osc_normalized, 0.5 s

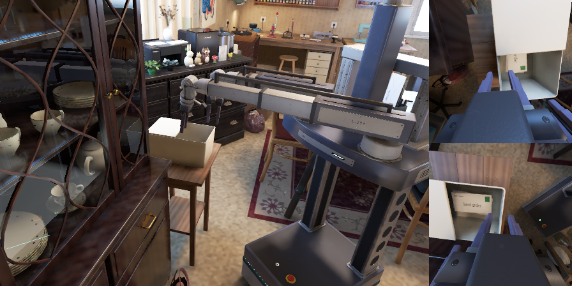R 325 -553 219, 5 -4 -100, -71 70 -7, 36. L 498 -540 222, 7 -16 -99, -70 -71 7, 36. Camera 1079 676 885, -47 -74 -48, -86 51 5

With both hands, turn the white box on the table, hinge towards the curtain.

[0.003, 0.004, 0.180, 0.004, 0.003, 0.000, 0.10, 0.003, -0.004, 0.176, 0.017, 0.007, 0.000, 0.10]
